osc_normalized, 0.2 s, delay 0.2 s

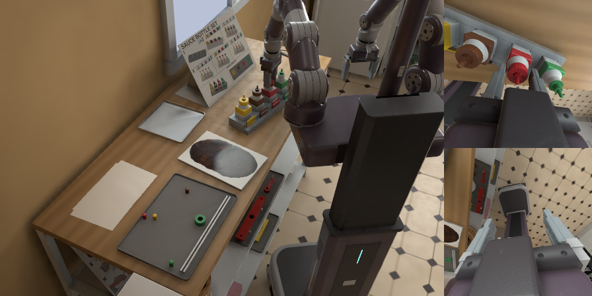R 335 -101 262, 0 0 -100, 0 -100 0, 94. L 524 187 130, -1 -1 -100, 79 -61 0, 47. Base. Camera -969 575 1165, 73 -9 -68, -12 -99 0

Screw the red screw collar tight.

[0.000, 0.000, 0.000, 0.000, 0.000, 0.000, -1.00, 0.005, -0.004, 0.000, 0.000, 0.002, 0.011, 1.00, 0.000, 0.000, 0.000]
